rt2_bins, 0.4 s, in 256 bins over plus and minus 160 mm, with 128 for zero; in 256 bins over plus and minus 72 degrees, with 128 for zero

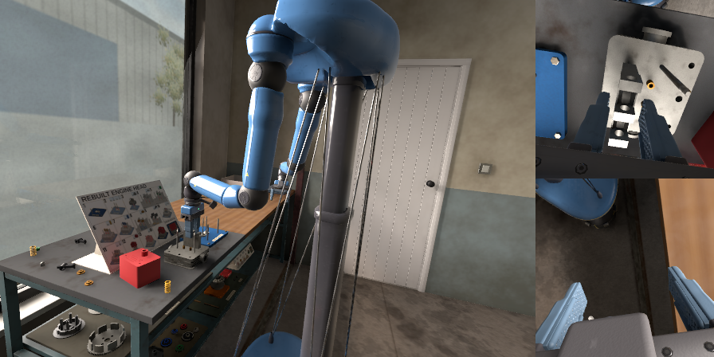R 348 -552 121, -9 40 -91, 98 21 0, 94. L 414 154 104, 0 0 -100, -14 99 0, 35. Base. Camera -298 903 527, 45 -88 -17, -88 -46 8

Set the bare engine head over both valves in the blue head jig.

0 128 128 128 128 128 128 0 128 128 127 128 128 128 255 128 128 128
